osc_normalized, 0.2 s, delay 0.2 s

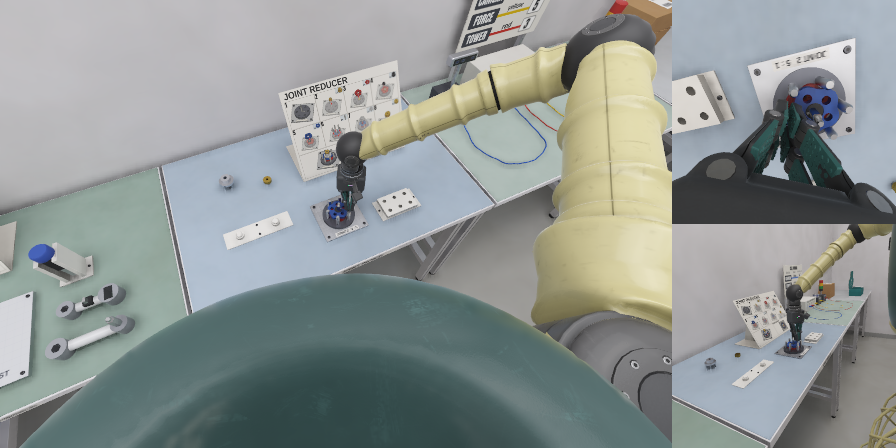R 642 -170 64, 0 0 -100, 29 96 0, 4. Base. Head -12 60. Camera 116 -14 851, 50 -10 -86, -21 -98 0

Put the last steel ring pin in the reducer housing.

[0.000, 0.000, 0.000, 0.000, 0.000, 0.000, 0.59, 0.000, 0.000, 0.000, 0.000, 0.000]
